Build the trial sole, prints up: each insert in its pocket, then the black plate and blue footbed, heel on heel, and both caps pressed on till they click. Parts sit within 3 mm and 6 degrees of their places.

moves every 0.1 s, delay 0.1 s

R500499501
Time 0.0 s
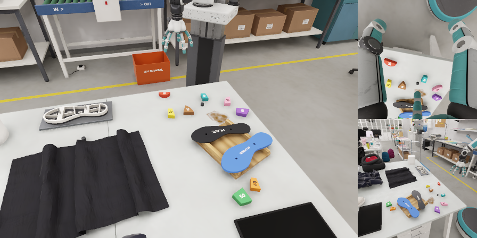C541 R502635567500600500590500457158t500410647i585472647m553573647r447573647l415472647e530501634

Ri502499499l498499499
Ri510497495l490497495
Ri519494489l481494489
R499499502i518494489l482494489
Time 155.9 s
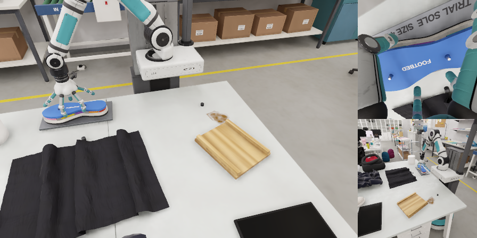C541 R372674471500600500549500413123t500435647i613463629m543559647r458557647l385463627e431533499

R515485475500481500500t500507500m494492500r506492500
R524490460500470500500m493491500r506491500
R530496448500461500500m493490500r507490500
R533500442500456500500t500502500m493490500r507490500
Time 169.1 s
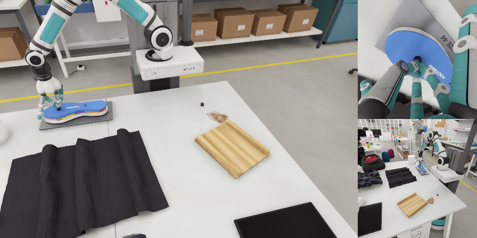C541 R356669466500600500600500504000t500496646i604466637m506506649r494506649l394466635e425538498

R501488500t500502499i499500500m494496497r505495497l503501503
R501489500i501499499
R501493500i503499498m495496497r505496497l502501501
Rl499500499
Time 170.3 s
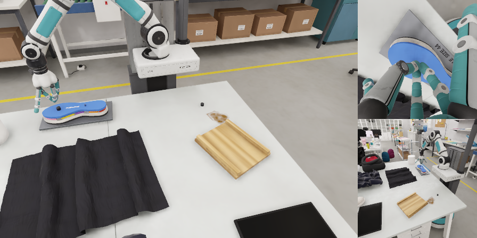C541 R349664473500600500600500504000t500495646i603466637m507506649r494506649l397467638e420536506

B463480500
B473486500
B485493500
hold
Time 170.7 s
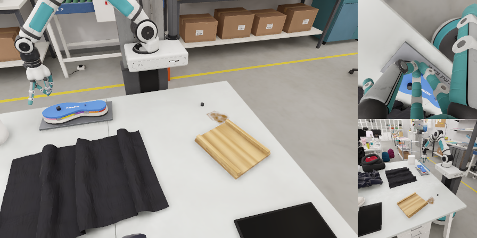C541 R336665487500600500600500504000t500495646i603466637m507506649r494506649l397467638e407536519

hold
hold
R499500501
hold
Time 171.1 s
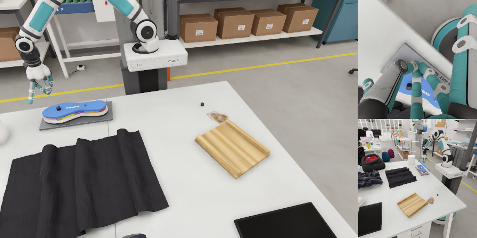C541 R336664487500600500600500504000t500495646i603466638m507506649r494506649l397467638e407536520

hold
hold
hold
hold
R508499495t500500499i503499498m496499498r503499498l497499498
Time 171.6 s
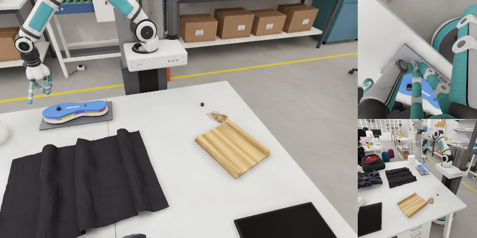C541 R336664487500600500600500504000t500495646i603466638m507506649r494506649l397467638e407536520

R517499489t500489501m503508500r496508500l494498495
R530499481t500478501i509497492m510517498r490517498
R544500474t500476501m512520498r488520498l495498496
R556499469t500483500i506498495l494498494
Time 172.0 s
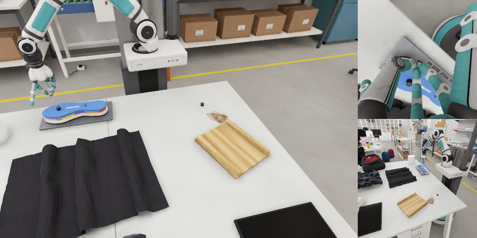C541 R343664483500600500600500504012t500485646i606465635m508511648r491511648l393466635e410534519

R563499468i503499497
R567499470m502503500r498503500
R568499474l498499498
R570500478i503499497l498499498
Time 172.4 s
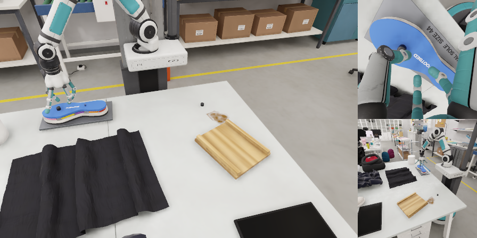C541 R369664469499600500600501504047t500469647i611464631m518526647r481526647l391465633e423528514

R571500481
R572499484l496499496
R572499488
R572499492
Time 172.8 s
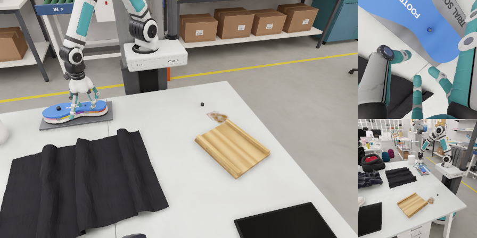C541 R400664460499600500600501504047t500468647i612464630m518526647r482526647l391465633e438523514

R572499495l498499498
R573500498
R573500501
R573499505l496499496
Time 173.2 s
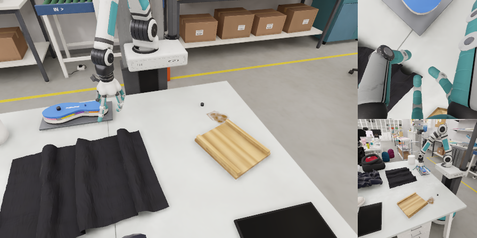C541 R432664458499600500600501504047t500468646i612464630m518526647r482526647l392465633e450520516

R573499508
R572500512
R571500515
R570499518
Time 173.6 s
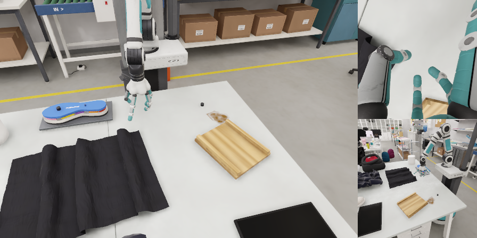C541 R464664461498600500600502504047t500468646i612464630m518526647r482526647l391465633e461519519

R570499522
R569499526
R567499528
R565499531
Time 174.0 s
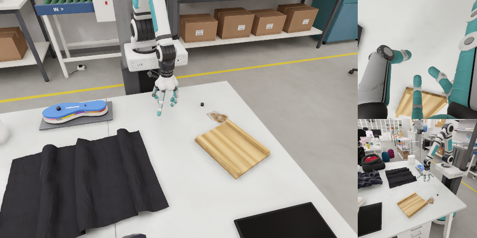C541 R495664470498600499600502504047t500468646i612464630m518525647r482526647l391465633e470518523

R564500535
R561504537
R556509538
R545519533
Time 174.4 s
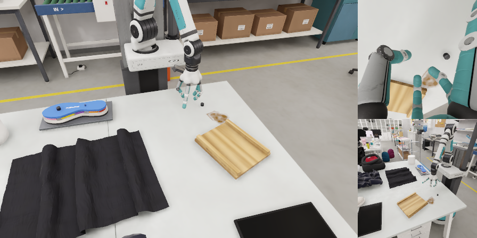C541 R523665485499600499600501504047t500468646i612464630m518525647r482526647l391465633e480520525

R533527526
R519524515
R508516506
R501508501
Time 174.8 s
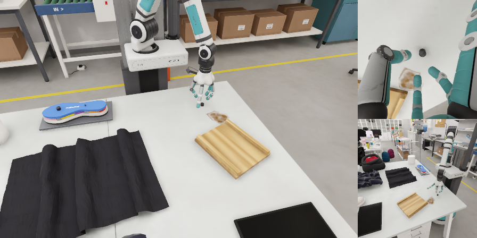C541 R538675497499600499600501504047t500468646i612464630m518525647r482526647l391465633e493525524

R499502501
hold
hold
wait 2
R498499500
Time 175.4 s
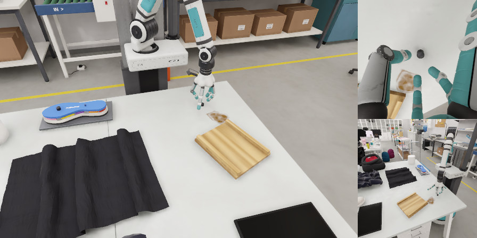C541 R539677497500600500600500504047t500468646i612464630m518525647r482526647l391465633e495526523

hold
R498499500
hold
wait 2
R500504503t500503500i501500499m498496500r502497500
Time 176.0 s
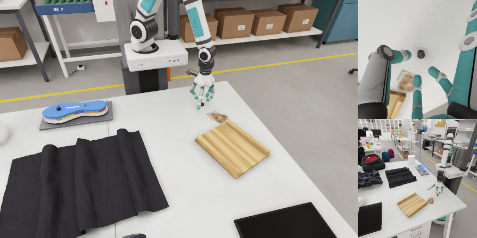C541 R538677497500600500600500504047t500468646i612464630m518525647r482526647l391465633e495526523

R501509505t500505500m497495500r503495500
R501515505m497495500
R500518504t500505500m496495500r503495500
R499518503t500505500m496495500r503495500
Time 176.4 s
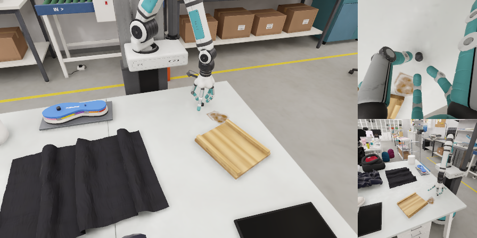C541 R539681498500600500600500504038t500473647i611464631m516522647r484522647l391465633e498528522

R499515501t500505500m496495500r504496500
R499510501t500505500m496495499r504495499
R499505500t500505500m496495499r504495499
Rt500505500m496495500r503495500
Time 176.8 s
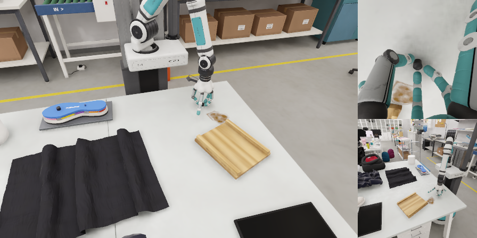C541 R539688499500600500600500504026t500478647i611464631m512516647r488517647l391465633e504532519

Rt500505500m497496500r503496500
R499499501t500505500m497496500r503496500
Rt500501500m499499500r501499500
Rt500503498i500500499m498497498r502498498l497499497
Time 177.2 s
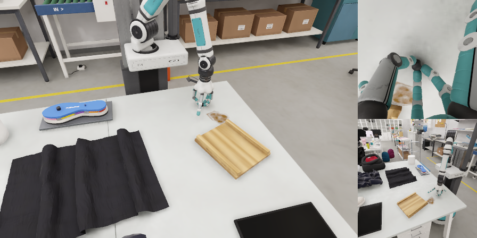C541 R539688499500600500600500504016t500483647i611464631m509512647r490513647l391465633e504532519

Ri499500501l499499499
R499496500i498500501
R499490500i499500501r501498499l500500499
R496480498
